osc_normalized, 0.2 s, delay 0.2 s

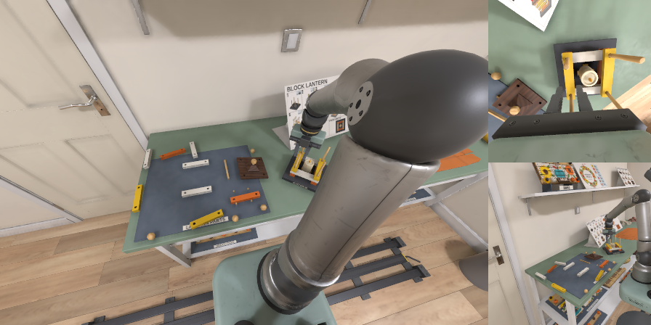R 404 -190 113, 0 0 -100, -66 -75 0, 26. Base. Camera 9 133 588, 64 -15 -75, -22 -98 0

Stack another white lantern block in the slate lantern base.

[0.078, 0.259, 0.051, -0.002, 0.001, -0.134, 0.34, 0.000, 0.000, 0.000]
